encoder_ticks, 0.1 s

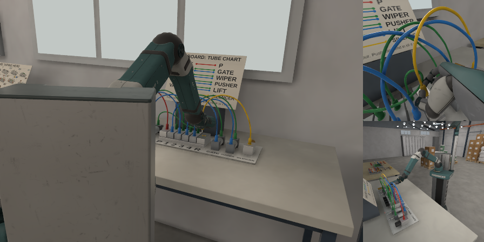R joints 26 50 92 -23 65, 738 -283 93, 75 24 -62, 31 -95 0, 1, tips 18 35 105, 19 58 108, 6 45 63. Torso joints 648. Base. Camera -520 -152 502, 96 -2 -29, -1 -100 4
2339,2622,3096,1783,2783,1,18,35,105,19,58,108,6,45,63,648,0,0,2048

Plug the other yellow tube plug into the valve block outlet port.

2340,2652,3048,1802,2785,1,20,52,96,22,40,97,6,44,63,648,0,0,2048
